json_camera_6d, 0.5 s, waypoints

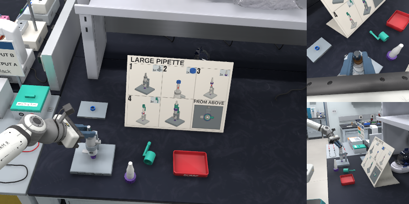R -216 100 982, 54 10 83, 65 58 -49, 19. Camera 977, 6 -68 -73
{"arm": {"position": [-0.216, 0.100, 0.982], "rotation": [0.537, -0.805, -0.251, 0.646, 0.584, -0.492], "gripper": 0.019}}

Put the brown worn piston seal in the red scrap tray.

{"arm": {"position": [-0.206, 0.067, 0.949], "rotation": [0.551, -0.795, -0.253, 0.631, 0.596, -0.496], "gripper": 0.000}}
